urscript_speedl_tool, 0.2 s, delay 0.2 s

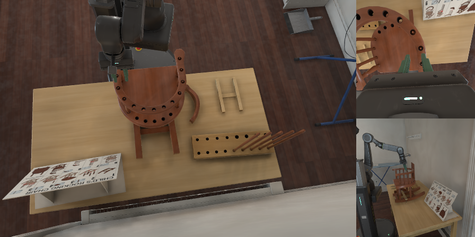R -152 868 437, 3 98 -21, -99 0 -14, 30. Base. Camera 1303, 7 95 31, 100 -7 0

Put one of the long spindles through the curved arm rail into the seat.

speedl(in_tool([0.099, -0.222, 0.015, 0.00, 0.10, 0.00]), a=5)
rq_move(186)
set_base([0.000, 0.000, 0.00])
